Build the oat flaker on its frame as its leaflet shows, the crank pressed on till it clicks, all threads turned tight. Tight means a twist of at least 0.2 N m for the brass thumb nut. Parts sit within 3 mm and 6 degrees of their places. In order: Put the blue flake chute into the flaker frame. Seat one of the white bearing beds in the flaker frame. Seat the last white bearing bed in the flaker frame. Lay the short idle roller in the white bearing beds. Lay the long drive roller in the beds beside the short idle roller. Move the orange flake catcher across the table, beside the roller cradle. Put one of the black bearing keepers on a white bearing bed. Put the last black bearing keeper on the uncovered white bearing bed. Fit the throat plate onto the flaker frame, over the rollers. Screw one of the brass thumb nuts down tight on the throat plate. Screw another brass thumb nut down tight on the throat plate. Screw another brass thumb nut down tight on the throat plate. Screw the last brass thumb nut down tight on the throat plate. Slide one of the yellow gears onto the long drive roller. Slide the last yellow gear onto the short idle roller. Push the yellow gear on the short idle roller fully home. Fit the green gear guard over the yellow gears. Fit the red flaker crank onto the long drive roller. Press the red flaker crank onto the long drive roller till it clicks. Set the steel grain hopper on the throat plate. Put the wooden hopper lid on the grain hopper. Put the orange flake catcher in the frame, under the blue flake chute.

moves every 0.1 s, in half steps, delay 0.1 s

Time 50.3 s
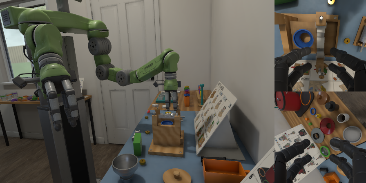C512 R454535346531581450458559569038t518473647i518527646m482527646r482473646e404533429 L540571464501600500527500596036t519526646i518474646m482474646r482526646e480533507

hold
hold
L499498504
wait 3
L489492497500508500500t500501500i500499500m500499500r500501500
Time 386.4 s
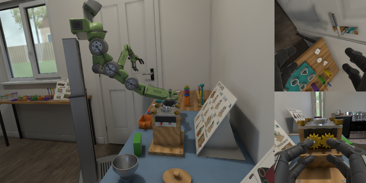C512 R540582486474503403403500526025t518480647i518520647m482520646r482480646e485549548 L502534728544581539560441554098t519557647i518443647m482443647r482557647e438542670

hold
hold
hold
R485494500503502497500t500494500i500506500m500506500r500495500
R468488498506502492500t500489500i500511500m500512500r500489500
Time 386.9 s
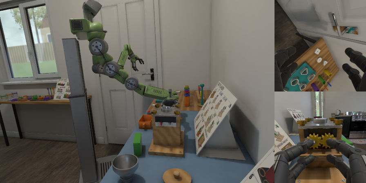C512 R540582486474503403403500526025t518480647i518520647m482520646r482480646e486548548 L502534728544581539560441554098t519557647i518443647m482443647r482557647e438542670

R441476497509502485500t500484500i500516500m500516500r500484500
R416464495513502478500t500483500i500518500m500518500r500482500
R393454495518502473500t500482500i500519500m500518500r500481500
R381450494519504470500t500482500i500519500m500519500r500481500
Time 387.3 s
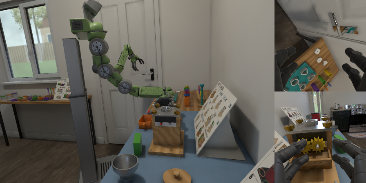C512 R530578485474513404404508527055t518464647i518535647m482535646r482465647e470555548 L502534728544581539560441554098t519557647i518443647m482443647r482557647e438542670

R384452491519508468500t500482500i500519500m500519500r500481500
R394458489520512468500t500483500i500519500m500519500r500481500
R412468482520512468500t500486500i500515500m500515500r500485500
R429478475523514469500i500509499e455502502
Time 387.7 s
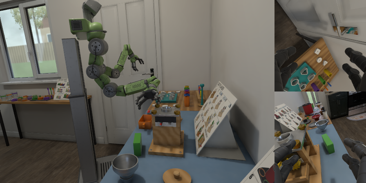C512 R506569484476533409409525533102t518441647i518558647m482558647r482442647e445558549 L502534728544581539560441554098t519557647i518443647m482443647r482557647e438542670

R448488468525516469500e479502499 Le497494495
R464496464525516469500e495500497
R481502459524518467500e512496491
R492510455526520466500e526496483
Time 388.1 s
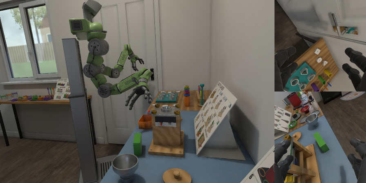C512 R495566479478554419420538547119t518432647i518567646m482567647r482433647e439558549 L502534728544581539561441554098t519557647i518443647m482443647r482557647e437541670

R500512452527520468500e535494476
R502514452527522470500e537494469
R502514452528522472500e540494463 Le500498500
R502514452528524472500
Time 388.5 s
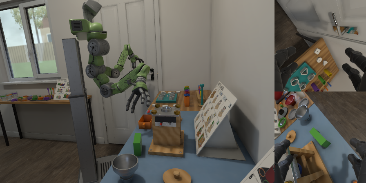C512 R495569470482573434438544565119t518432647i518567646m482567647r482433647e445557544 L502534728544581539560441554098t519557647i518443647m482443647r482557647e437541670

R502516452528524474500
R502514452528526474500
R502514452529526476500
R502514452529528478500
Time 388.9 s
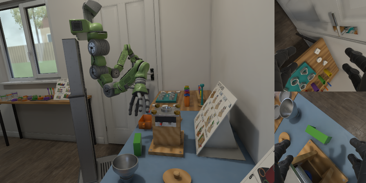C512 R496573460486587453459538583119t518432647i518567646m482567647r482433647e453555534 L502534728544581539560441554098t519557647i518443647m482443647r482557647e437541670

R502516452530528480500
R502516452530528482500
R502514452530530482500
R502516452531530484500
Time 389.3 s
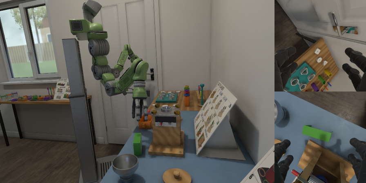C512 R497577450492597476482523596119t518432647i518567646m482567647r482433647e458550520 L502534728544581539560441554098t519557647i518443647m482443647r482557647e437541670

R500522454529528486500
R500528461524524490500
R500538477515516494500
R498544492
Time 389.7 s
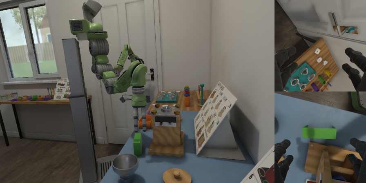C512 R498582441499600498504502600119t518432647i518567646m482567647r482433647e461544506 L502534728544581539560441554098t519557647i518443647m482443647r482557647e437541670

R499530502
hold
hold
hold
